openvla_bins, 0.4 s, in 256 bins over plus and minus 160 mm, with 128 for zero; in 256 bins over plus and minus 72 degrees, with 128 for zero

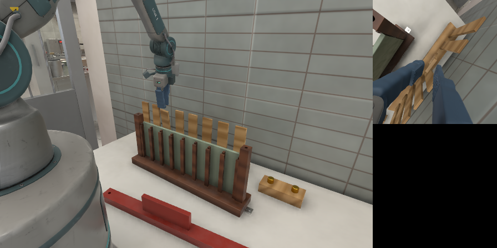R -96 -95 955, -3 80 60, 28 -57 78, 25. Base. Camera 534, 0 -92 -40

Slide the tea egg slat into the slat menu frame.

129 132 128 132 155 139 71 128 128 128
